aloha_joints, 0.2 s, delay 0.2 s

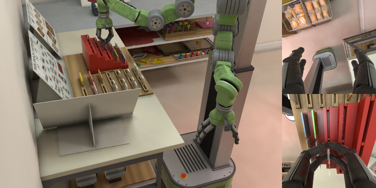R joints 22 4 44 69 110 159 87, 496 -368 1007, 0 0 -100, 100 0 0, 0, tips 19 -6 146, 18 5 145, -18 6 146, -18 -9 146. L joints 62 -30 69 71 125 141 -136, 244 506 971, 0 0 -100, 95 -32 0, 126, tips 18 74 147, 18 -74 147, -18 -74 147, -18 74 147. Torso joints 821. Base. Camera 840 1282 1872, -26 -76 -60, -95 32 2
[1.087, -0.531, 1.210, 1.237, 2.186, 2.465, -2.371, 1.00, 0.018, 0.074, 0.147, 0.018, -0.074, 0.147, -0.018, -0.074, 0.147, -0.018, 0.074, 0.147, 0.392, 0.062, 0.775, 1.205, 1.921, 2.783, 1.523, 0.00, 0.019, -0.006, 0.146, 0.018, 0.005, 0.145, -0.018, 0.006, 0.146, -0.018, -0.009, 0.146, 0.821, 0.000, 0.000, 0.000]

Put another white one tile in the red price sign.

[1.087, -0.530, 1.209, 1.237, 2.186, 2.464, -2.371, 1.00, 0.018, 0.074, 0.147, 0.018, -0.074, 0.147, -0.018, -0.074, 0.147, -0.018, 0.074, 0.147, 0.390, 0.073, 0.723, 1.229, 1.966, 2.732, 1.545, 0.00, 0.019, 0.003, 0.141, 0.018, -0.008, 0.139, -0.018, -0.010, 0.138, -0.018, 0.006, 0.139, 0.821, 0.000, 0.000, 0.000]
